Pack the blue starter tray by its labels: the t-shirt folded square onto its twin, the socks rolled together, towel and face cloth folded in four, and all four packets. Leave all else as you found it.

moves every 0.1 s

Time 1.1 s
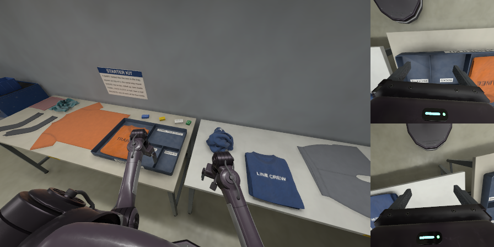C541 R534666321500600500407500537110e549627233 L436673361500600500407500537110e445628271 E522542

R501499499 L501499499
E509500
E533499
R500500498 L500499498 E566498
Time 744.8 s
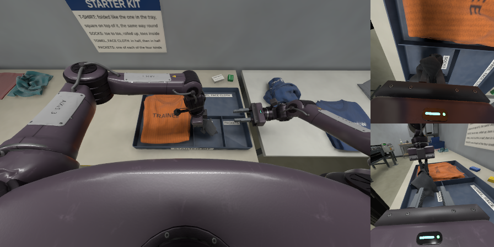C563 R558639333403525507507500600041e620571262 L514651327522598501501499600011e429563312 E500563

L472480497500501494500e461490494
L475485497500501495500e466494492
L481490498500500496500
L489495498
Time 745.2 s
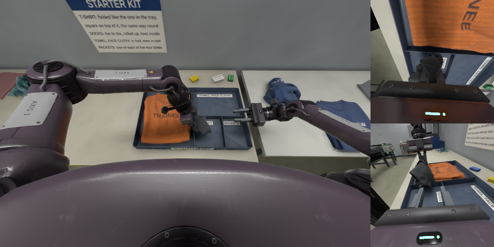C563 R559639333403525507507500600041e621571262 L504644327529596501502498600011e414560309 E500563

hold
hold
hold
hold
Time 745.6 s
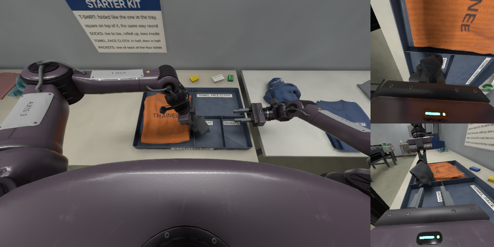C563 R558639333403525507507500600041e620571262 L503644326529596501502499600011e413560309 E500563

hold
hold
L499499499
hold
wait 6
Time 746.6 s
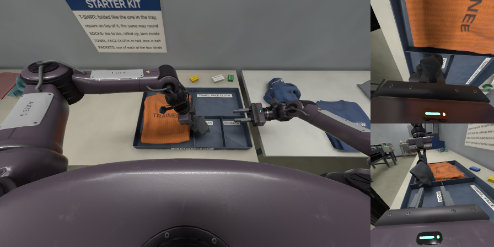C563 R558639333403525507507500600041e620571262 L503644326529596501502499600011e413560309 E500563

R495497497500501501500 L496495499499497499500
R492495495501503503500 L493490498498493497500
R487493492501505506500 L489484497497490495500
R484491490501506507504 L486481495496487494500
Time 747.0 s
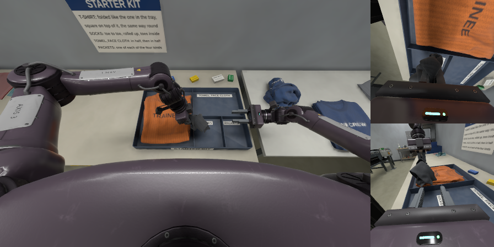C563 R554637331402518512512500599041e621572257 L500639326534594501490503599011e407559306 E500563

R483489489502506507500 L485479496495486494500
R484489490502507508500 L485479496495486494500
R484490491502507508500 L486479497495486494500
R484490491502506508503 L486480497495486494500
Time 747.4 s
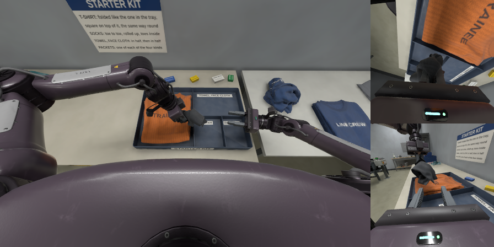C563 R548633327403507522522499598048e623572249 L494630325542591503469512594011e397559300 E500563

R483490491502506508500 L486479497495486493496
R484491491502507508500 L486480496495486494508
R487492492501506506500 L488484496496489495500
R491494494501504504500 L492488497497492496500
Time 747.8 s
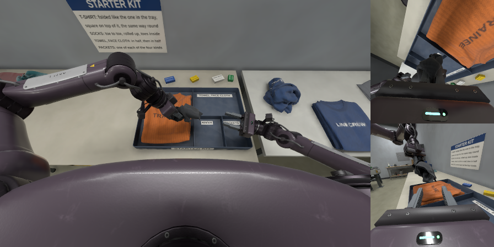C563 R542629324405497530530500595048e623574243 L489622324549587505454521586010e388558293 E500563

R495496497 L496494499498496498490
R498499499500500501500 L499498500499499500495
L500500500500500500497
hold
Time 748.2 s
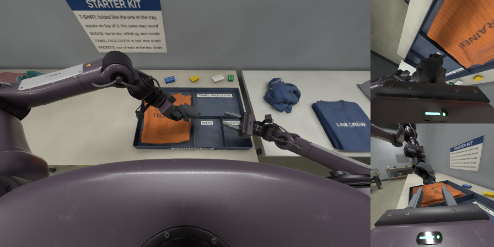C563 R541629324405495531531500595048e623575242 L489621324550587505452522585010e386558291 E500563

hold
hold
hold
hold
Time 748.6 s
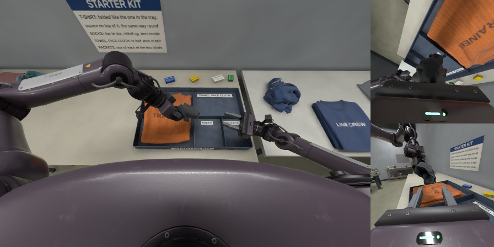C563 R541629324405495531531500595048e623575243 L489621324550586505452522585010e386558291 E500563

hold
hold
hold
hold
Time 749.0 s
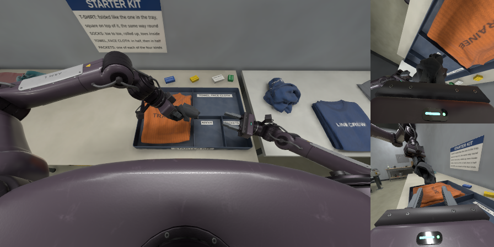C563 R541629324405495531531500595048e623575242 L489621324550587505452522585010e386558291 E500563

hold
hold
hold
hold
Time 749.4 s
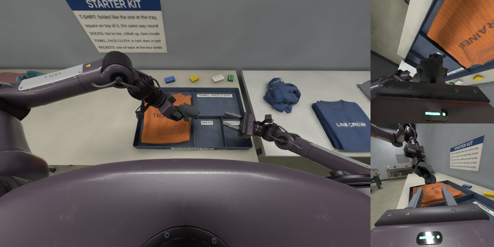C563 R541629324405495531531500595048e623575242 L489621324550587505452522585010e386558291 E500563

hold
R493500500
R487501502500500501511
R480502504
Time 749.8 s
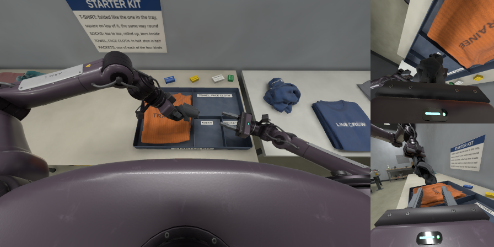C563 R539630325405494531531500595048e622577243 L489621324550587505452522585010e386558291 E500563

R474503505501500500517
R472504505501500500500
R472504506500500501515
R472504506
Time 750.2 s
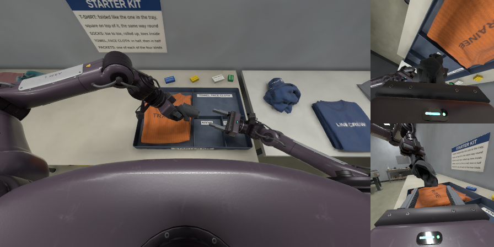C563 R526632328405493531531500595071e618584246 L489621324550587505452522585010e386558291 E500563

R473504505500500501504
R479503504
R485502502
R492501500
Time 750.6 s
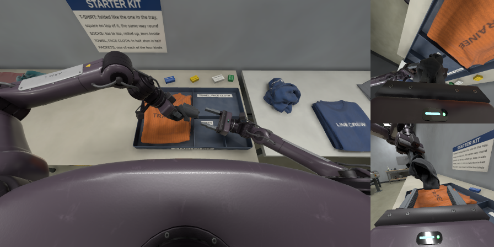C563 R518633330405492531531500595075e614590249 L489621324550586505452522585010e386558291 E500563

hold
R500499499
hold
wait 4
R496499499
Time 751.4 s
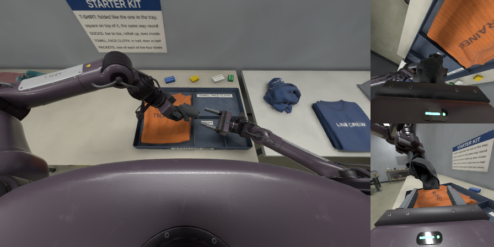C563 R518633330405492531531500595075e614591249 L489621324550586505452522585010e386558291 E500563

R492498499
R488497500
R487497501501500500495
R487497502
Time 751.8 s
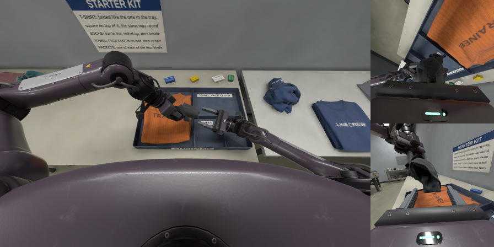C563 R514633330405492531531500595075e613592250 L489621324550586505452522585010e386558291 E500563

R488497503
R490497505
R492498505500500500478
R493498507
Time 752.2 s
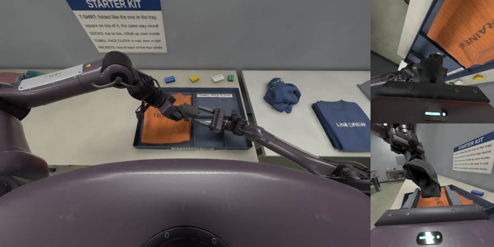C563 R509632332405492531531500595064e611594252 L489621324550586505452522585010e386558291 E500563

R493498509500501500479
R493498510
R493498509500500500490
R492497509500500500490
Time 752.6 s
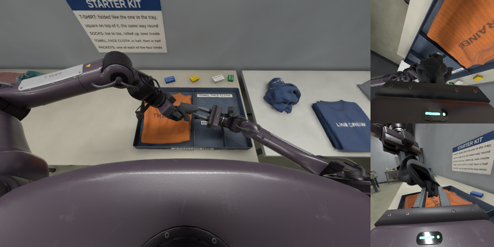C563 R506631337405491531531500595026e608597255 L489621324550586505452522585010e386558291 E500563

R492498507500500499497
R493498505
R495498504500500500500
R497498501
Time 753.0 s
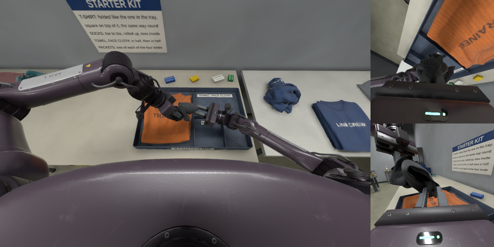C563 R503630340405492531531500595023e606598258 L489621324550586505452522585010e386558291 E500563

hold
hold
hold
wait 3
R500503499
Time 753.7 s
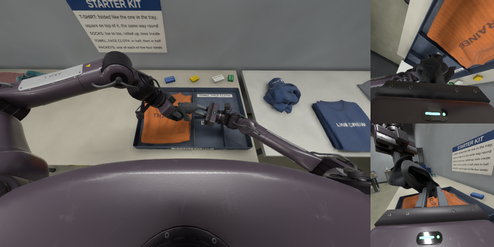C563 R503630340405492531531500595023e606598258 L489621324550586505452522585010e386558291 E500563

R501506499500500500512
R503505500
R504504502500500500533
R504502507
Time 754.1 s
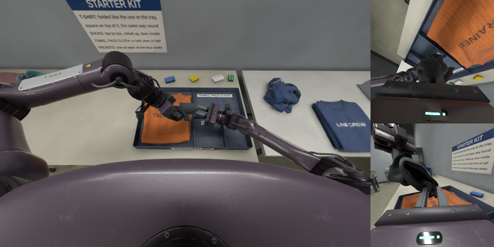C563 R504633341405492531531500595025e606599258 L489621324550586505452522585010e386558291 E500563

R504500510501500500537
R502498508504500498500
R500498504507501497500
R500496501511501496500
